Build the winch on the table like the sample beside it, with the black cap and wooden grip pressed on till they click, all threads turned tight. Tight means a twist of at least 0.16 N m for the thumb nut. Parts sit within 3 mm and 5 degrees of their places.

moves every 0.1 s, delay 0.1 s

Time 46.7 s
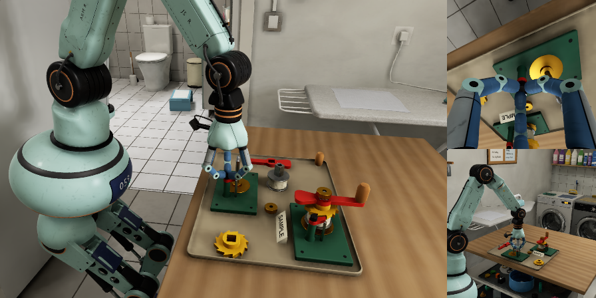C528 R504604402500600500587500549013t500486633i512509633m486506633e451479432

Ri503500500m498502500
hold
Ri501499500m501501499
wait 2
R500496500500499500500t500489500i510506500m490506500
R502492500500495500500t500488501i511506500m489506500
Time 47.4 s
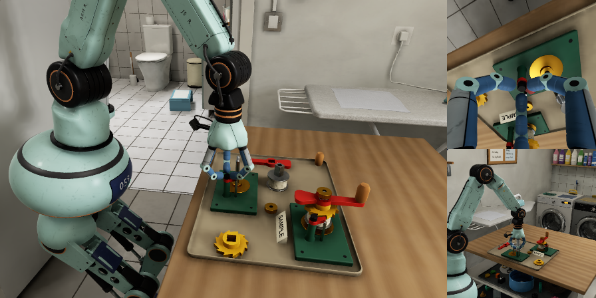C528 R504603402500600500587500550022t500480633i516510633m484509632e451479432

R508487500500485500500t500490500
R513484501500475500500m495503500
R518488501500465501500
R519494500500461501500
R515499499500469500500
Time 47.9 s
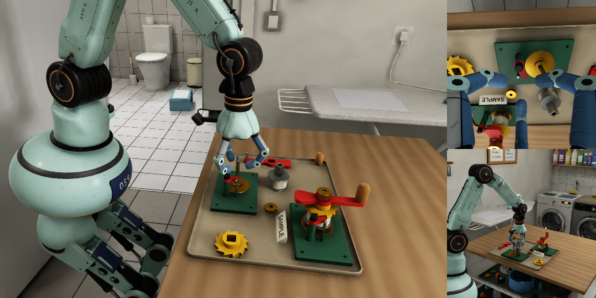C528 R512597402500600500552500586044t500470633i526515633m474515633e452480432

R510501500500481500500
R504502501500491500500
hold
R500500500
hold
R500501500
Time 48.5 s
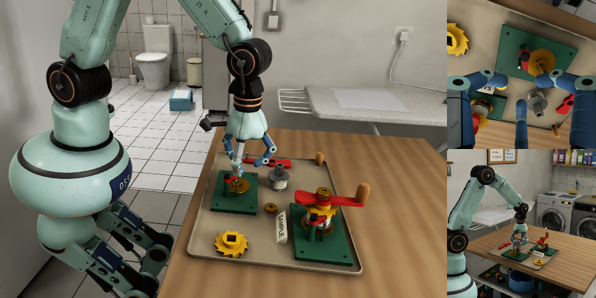C528 R514598402500600500535500594044t500470633i526515633m474515633e454481432

R500505499
R500511499
R500518499
R500522499
R500519499
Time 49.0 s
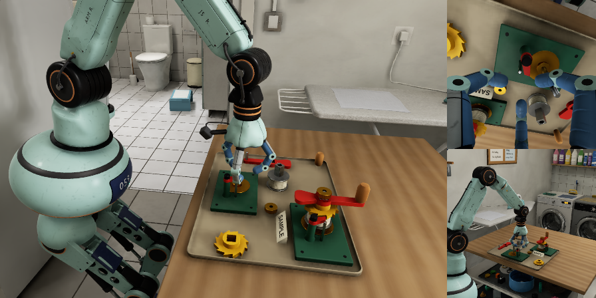C528 R514605402500600500535500594044t500470633i526515633m474515633e457483430

R500513500
R500506499
R501501498
R501500497
hold
